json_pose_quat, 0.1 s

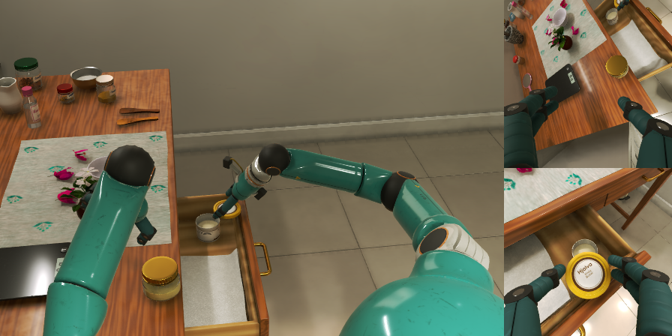R 707 -306 123, 61 2 -79, 16 -98 10, 64, tips 0 -42 146, 12 37 146, -12 42 147. L 598 119 384, 52 -24 -82, -85 -25 -46, 88, tips 0 53 146, 12 -52 147, -12 -52 147. Camera -169 711 1118, 51 -66 -55, -79 -61 -1
{"right": {"position": [0.707, -0.306, 0.123], "rotation": [0.019, 0.942, 0.094, 0.322], "gripper": 0.064, "thumb": [0.000, -0.042, 0.146], "index": [0.012, 0.037, 0.146], "middle": [-0.012, 0.042, 0.147]}, "left": {"position": [0.598, 0.119, 0.384], "rotation": [0.074, -0.734, 0.609, -0.289], "gripper": 0.088, "thumb": [0.000, 0.053, 0.146], "index": [0.012, -0.052, 0.147], "middle": [-0.012, -0.052, 0.147]}}

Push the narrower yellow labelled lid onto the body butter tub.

{"right": {"position": [0.724, -0.303, 0.115], "rotation": [0.020, 0.943, 0.094, 0.318], "gripper": 0.050, "thumb": [0.000, -0.040, 0.146], "index": [0.012, 0.038, 0.146], "middle": [-0.012, 0.037, 0.147]}, "left": {"position": [0.598, 0.119, 0.383], "gripper": 0.089, "thumb": [0.000, 0.054, 0.146], "index": [0.012, -0.053, 0.147]}}
